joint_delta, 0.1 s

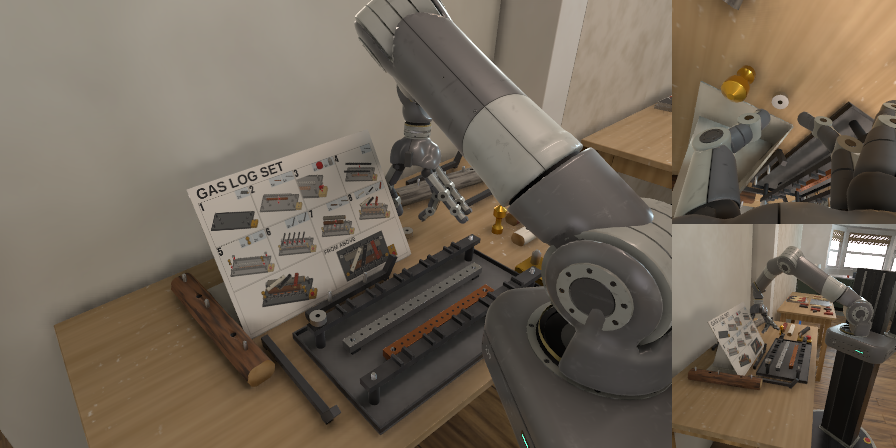R joints 54 57 -46 84 22 81 72, 159 -581 74, 8 17 -98, -89 45 1, 37, tips 0 -31 176, 30 123 158, 0 29 178, -30 125 157. Torso joints 756. Base. Camera 347 351 644, -1 -84 -54, -100 5 -6

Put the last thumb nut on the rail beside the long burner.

R497509504495510493508501t500500500i500501499m500500500r500500500 B500500500
